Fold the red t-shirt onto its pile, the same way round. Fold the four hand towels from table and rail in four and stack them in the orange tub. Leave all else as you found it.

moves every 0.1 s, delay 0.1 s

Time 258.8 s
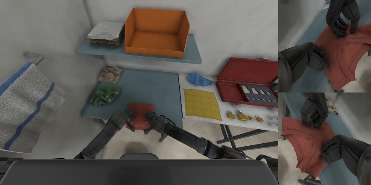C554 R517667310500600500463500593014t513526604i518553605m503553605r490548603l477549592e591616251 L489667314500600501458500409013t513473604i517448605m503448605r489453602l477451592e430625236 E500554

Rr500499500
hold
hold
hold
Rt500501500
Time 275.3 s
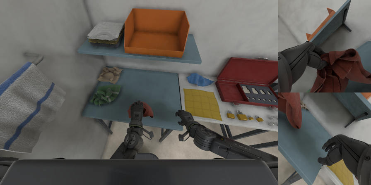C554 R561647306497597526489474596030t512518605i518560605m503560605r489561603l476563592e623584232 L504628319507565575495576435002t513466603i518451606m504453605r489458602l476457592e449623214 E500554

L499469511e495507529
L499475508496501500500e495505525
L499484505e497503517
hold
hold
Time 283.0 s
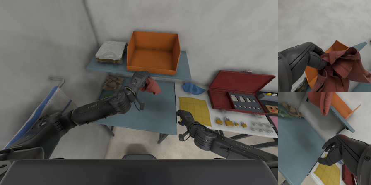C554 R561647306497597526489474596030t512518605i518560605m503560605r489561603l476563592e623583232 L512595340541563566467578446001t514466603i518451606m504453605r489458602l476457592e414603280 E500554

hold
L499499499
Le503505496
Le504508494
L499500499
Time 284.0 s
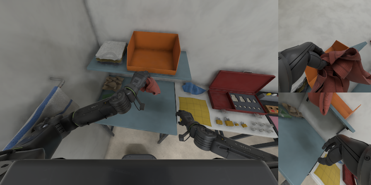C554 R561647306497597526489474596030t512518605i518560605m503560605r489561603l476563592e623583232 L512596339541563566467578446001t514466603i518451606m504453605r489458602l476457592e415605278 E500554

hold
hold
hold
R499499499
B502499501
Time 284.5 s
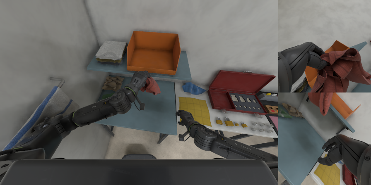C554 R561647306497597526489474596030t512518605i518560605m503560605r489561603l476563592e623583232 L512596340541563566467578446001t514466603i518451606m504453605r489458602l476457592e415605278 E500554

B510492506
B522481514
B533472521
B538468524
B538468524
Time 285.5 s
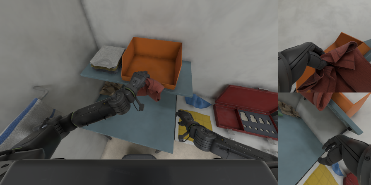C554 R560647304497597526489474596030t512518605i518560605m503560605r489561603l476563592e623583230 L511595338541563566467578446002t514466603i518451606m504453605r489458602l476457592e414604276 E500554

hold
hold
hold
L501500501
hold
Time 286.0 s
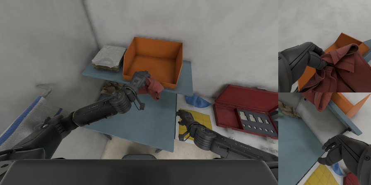C554 R561647306497597526489474596030t512518605i518560605m503560605r489561603l476563592e623583231 L512596340541563566467577446002t514466603i518451606m504453605r489458602l476457592e415605278 E500554

hold
hold
hold
hold
hold
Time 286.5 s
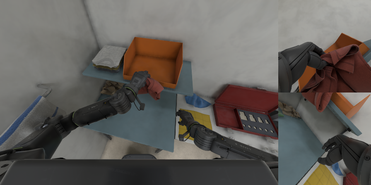C554 R561647306497597526489474596030t512518605i518560605m503560605r489561603l476563592e624583232 L512596340541563566467578446002t514466603i518451606m504453605r489458602l476457592e416605279 E500554

hold
hold
hold
hold
hold
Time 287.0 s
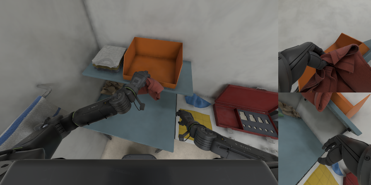C554 R561647306497597526489474596030t512518605i518560605m503560605r489561603l476563592e624583232 L512595339541563566467578446002t514466603i518451606m504453605r489458602l476457592e416605279 E500554

hold
E507493
E529471
E556444
E574426
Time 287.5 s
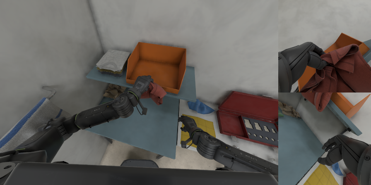C550 R565648301498597526495474596030t512518605i518560605m503560605r489561603l476563592e623584223 L519597338545563563464578448002t514466603i518451606m504453605r489458602l476457592e419606283 E504551

E570430
E547454
hold
hold
hold
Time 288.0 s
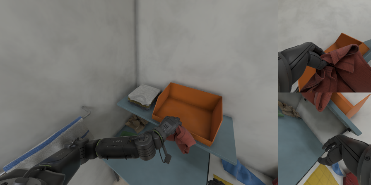C534 R583654277506597525522474594030t512518605i518560605m503560605r489561603l476563592e616590187 L548603325561563548451578460002t514466603i518451606m504453605r489458602l476457592e437612301 E520535

hold
hold
hold
hold
hold
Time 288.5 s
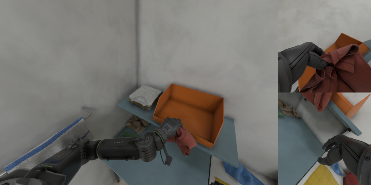C534 R583654277506597525522474594030t512518605i518560605m503560605r489561603l476563592e616590186 L549603325561563548451578461002t514466603i518451606m504453605r489458602l476457592e437612301 E520534

hold
hold
hold
hold
hold
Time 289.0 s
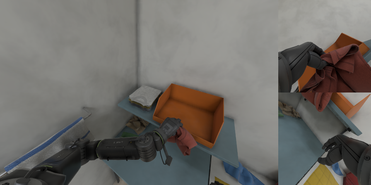C534 R583654277506597525522474594030t512518605i518560605m503560605r489561603l476563592e616590186 L549603325561563548451578461002t514466603i518451606m504453605r489458602l476457592e437612301 E520534

hold
hold
hold
hold
B499499500
B492493500
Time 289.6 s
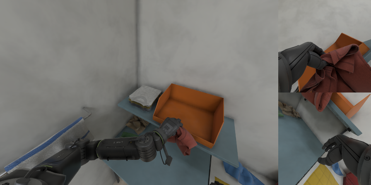C534 R583654277506597525522474594030t512518605i518560605m503560605r489561603l476563592e616590186 L549603325561563548451578461002t514466603i518451606m504453605r489458602l476457592e437612301 E520534

B482483500
B472473500
B464465500
B460461500
B460462499
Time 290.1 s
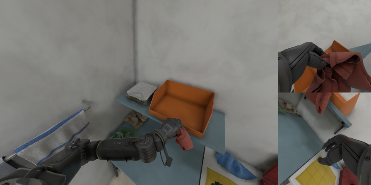C534 R583654276506597526522474594030t512518605i518560605m503560605r489561603l476563592e617590186 L549602324562563548451578461001t514466603i518451606m504453605r489458602l476457592e437612301 E520534

B463466499
B471472500
B481481500
B492492500
hold
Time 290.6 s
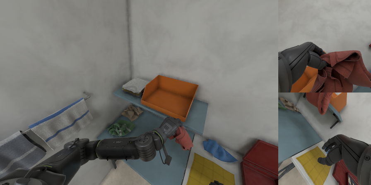C534 R582654278506596526522474594030t512518605i518560605m503560605r489561603l476563592e615591189 L548602326561563548451578461001t514466603i518451606m504453605r489458602l476457592e435612304 E520534

hold
B500500500
hold
hold
hold
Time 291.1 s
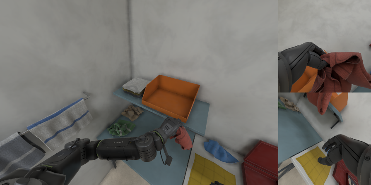C534 R583654277506597525522474594030t512518605i518560605m503560605r489561603l476563592e616590186 L549603325561563548451578461001t514466603i518451606m504453605r489458602l476457592e437612301 E520534

hold
hold
hold
Le501503497
Le505516483
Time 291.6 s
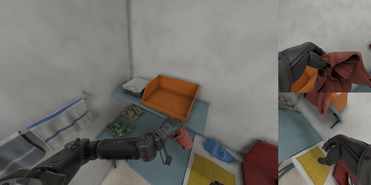C534 R583654277506597525522474594030t512518605i518560605m503560605r489561603l476563592e616590186 L549603325561563548451578461001t514466603i518451606m504453605r489458602l476457592e437612301 E520534

Le510529468
Le515536455
Le520537448
L498500500e524535445
Le528531443
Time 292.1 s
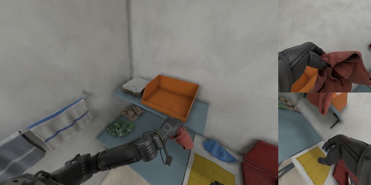C534 R583654277506597525522474594030t512518605i518560605m503560605r489561603l476563592e616590186 L549602325562563547451578461001t514466603i518451606m504453605r489458602l476457592e441622290 E520534

Le527524450
hold
hold
hold
hold
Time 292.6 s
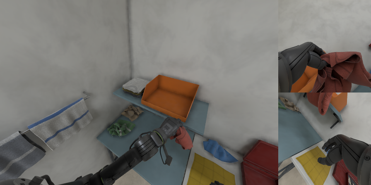C534 R583654277506597525522474594030t512518605i518560605m503560605r489561603l476563592e616590187 L549602326562563548451578461001t514466603i518451606m504453605r489458602l476457592e449630273 E520534

hold
hold
hold
hold
hold
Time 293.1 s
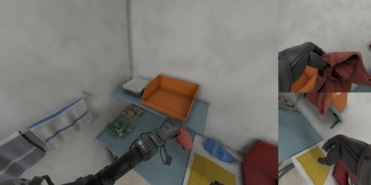C534 R583654277506597525522474594030t512518605i518560605m503560605r489561603l476563592e616590187 L549602325561563548451578461001t514466603i518451606m504453605r489458602l476457592e449630273 E520534

hold
hold
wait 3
L494495504500498500500
L489489511501496500500
L481482519501493499500
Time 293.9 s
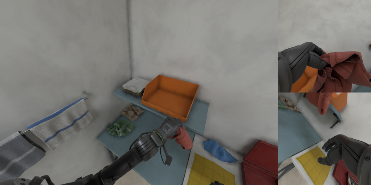C534 R583654277506597525522474594030t512518605i518560605m503560605r489561603l476563592e616590187 L548602326561563548451578460001t514466603i518451606m504453605r489458602l476457592e449630273 E520534

L476476526502491499500
L471472530502489498500
L470469532502489498500
L469468531502489498500
L468468531502489499500
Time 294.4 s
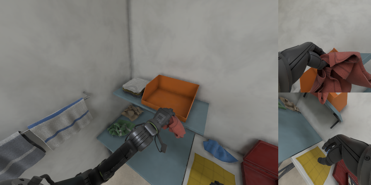C534 R583654277506597525522474594030t512518605i518560605m503560605r489561603l476563592e616590187 L539592337555561557458579456001t513466603i518451606m504453605r489458602l476457592e449628279 E520534

L467468531503489499500
L467468530503491498500
L467468529503492498500
L468469528503494498500
L476476520
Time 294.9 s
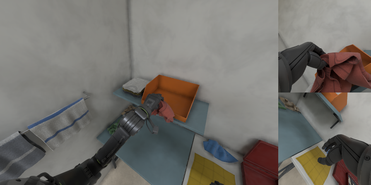C534 R583654277506597525522474594030t512518605i518560605m503560605r489561603l476563592e616590186 L526580350549558565465582454001t513466603i518451606m504453605r489458602l476457592e447624287 E520534

hold
hold
hold
L499499499500499500500
L499499499
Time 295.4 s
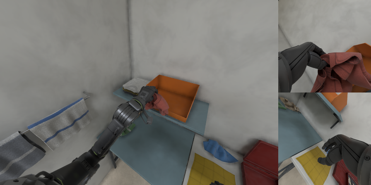C534 R583654277506597525522474594030t512518605i518560605m503560605r489561603l476563592e616590186 L522575354548557567467582454001t513466603i518451606m504453605r489458602l476457592e445622290 E520534

hold
hold
hold
hold
hold
